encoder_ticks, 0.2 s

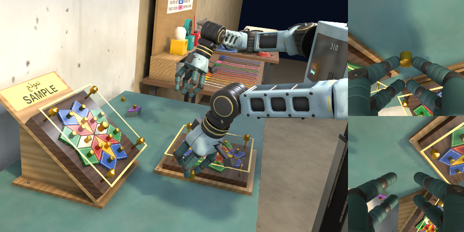R joints 60 61 -58 119 -110 78 114, 496 -192 173, 37 21 -91, -50 87 0, 21, tips 19 -19 131, 19 18 131, -19 19 131, -19 -19 131. L joints 99 61 -114 103 -83 48 75, 522 216 104, 26 -34 -90, 80 60 0, 14, tips 18 15 130, 19 -15 131, -19 -9 129, -19 8 128. Torso joints 714. Base. Camera 659 967 522, -11 -93 -36, -99 8 10
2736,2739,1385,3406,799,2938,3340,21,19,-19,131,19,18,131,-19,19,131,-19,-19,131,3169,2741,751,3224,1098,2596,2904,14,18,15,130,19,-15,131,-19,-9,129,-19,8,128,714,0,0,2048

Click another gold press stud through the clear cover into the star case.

2735,2739,1384,3406,798,2936,3341,21,19,-19,130,19,19,131,-19,19,131,-19,-19,131,3192,2771,744,3343,1087,2616,2878,0,18,11,129,19,-8,128,-19,-9,129,-19,8,128,715,0,0,2048
